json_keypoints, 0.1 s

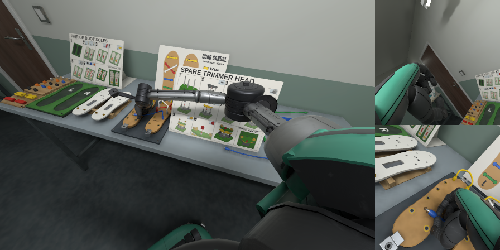R 659 -99 29, 9 24 -97, 93 -37 0, 0, tips 18 37 105, 19 53 107, 6 43 70, -10 40 62, -21 40 56. L 476 232 586, 76 0 -66, -66 0 -76, 15, tips 17 -25 107, 17 -68 108, 7 -43 75, -10 -40 66, -21 -39 60. Base. Head -30 38. Camera 125 -44 457, 60 -40 -70, -50 -86 6
{"right": {"points": [648.2, -127.8, 145.2, 650.1, -95.7, 29.1, 668.6, -103.1, 29.1], "thumb": [17.9, 37.3, 105.4], "index": [19.0, 52.8, 107.0], "middle": [6.4, 43.2, 69.8], "ring": [-9.8, 40.2, 62.1], "little": [-20.9, 39.9, 56.0]}, "left": {"points": [385.4, 231.2, 664.2, 464.5, 231.6, 572.2, 487.6, 231.6, 598.8], "thumb": [17.1, -25.5, 106.6], "index": [17.2, -68.1, 107.7], "middle": [6.5, -43.3, 74.5], "ring": [-9.9, -40.1, 66.1], "little": [-21.4, -39.5, 59.5]}, "base": [0.0, 0.0, 0.000], "head": [-0.531, 0.669]}

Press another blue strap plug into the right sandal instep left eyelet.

{"right": {"points": [644.3, -126.5, 154.8, 646.2, -94.4, 38.8, 664.7, -101.8, 38.7], "thumb": [17.9, 44.3, 101.4], "index": [20.1, 45.9, 103.0], "middle": [6.4, 43.2, 66.9], "ring": [-9.8, 40.1, 59.1], "little": [-20.4, 39.5, 54.7]}, "left": {"points": [385.3, 231.3, 664.2, 464.4, 231.6, 572.2, 487.5, 231.6, 598.9], "thumb": [16.8, -25.3, 106.6], "index": [16.7, -68.1, 107.6], "middle": [6.5, -43.3, 74.6], "ring": [-10.0, -40.3, 65.6], "little": [-21.2, -39.5, 59.6]}, "base": [0.0, 0.1, 0.000]}
